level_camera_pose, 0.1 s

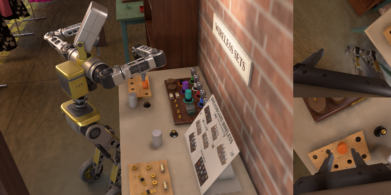R -100 1106 1806, 11 99 -1, -9 0 -100, 55. L -462 1024 2070, 0 100 0, 63 0 -78, 110. Base. Camera 1216, -4 58 82, 100 7 0
R475777702511599499491500400055 L385756767500600500563500422110 B500500500

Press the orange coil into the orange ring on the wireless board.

R475778702510599499491500400055
